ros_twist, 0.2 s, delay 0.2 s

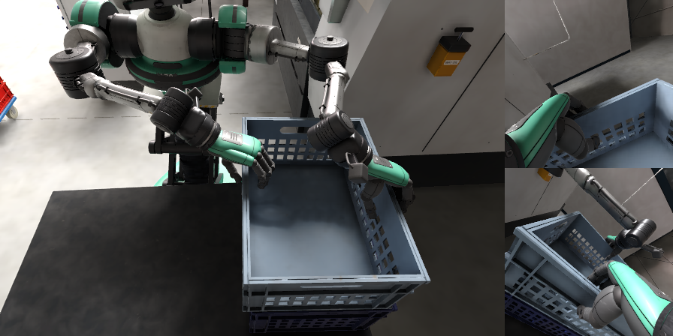R 537 269 1053, 13 22 -97, -4 98 22, 34, tips 15 18 124, 21 66 125, 5 67 125, -13 66 122, -28 69 110. L 614 547 1048, 29 21 -93, 7 -98 -20, 31, tips 15 -21 124, 19 -66 125, 7 -68 126, -13 -68 121, -28 -73 109. Camera 934 262 1553, -64 1 -77, -2 100 3

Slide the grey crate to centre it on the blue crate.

right_twist: {linear: {x: 0.000, y: -0.013, z: -0.002}, angular: {x: 0.00, y: 0.00, z: 0.00}}
right_gripper: {position: 0.061}
right_thumb: {thumb_x: -0.006, thumb_y: 0.017, thumb_z: -0.001}
right_index: {index_x: 0.000, index_y: 0.000, index_z: 0.000}
right_middle: {middle_x: 0.000, middle_y: 0.000, middle_z: 0.000}
right_ring: {ring_x: 0.002, ring_y: 0.000, ring_z: -0.004}
right_little: {little_x: 0.001, little_y: 0.008, little_z: -0.004}
left_twist: {linear: {x: -0.002, y: 0.012, z: -0.002}, angular: {x: 0.00, y: 0.00, z: 0.00}}
left_gripper: {position: 0.060}
left_thumb: {thumb_x: 0.000, thumb_y: 0.000, thumb_z: 0.000}
left_index: {index_x: 0.006, index_y: -0.004, index_z: -0.001}
left_middle: {middle_x: 0.000, middle_y: 0.000, middle_z: 0.000}
left_ring: {ring_x: 0.000, ring_y: -0.021, ring_z: 0.001}
left_little: {little_x: 0.000, little_y: 0.000, little_z: 0.000}
